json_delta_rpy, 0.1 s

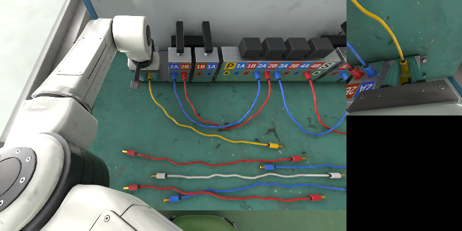R 864 287 84, 24 0 -97, 0 100 0, 30. Base. Head 0 67. Camera 500 195 543, 39 0 -92, 0 -100 0

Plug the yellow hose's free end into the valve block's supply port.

{"arm": {"position": {"x": -5.5, "y": -4.2, "z": 11.5}, "rotation": {"roll": 0.5, "pitch": 0.0, "yaw": -1.0}}}
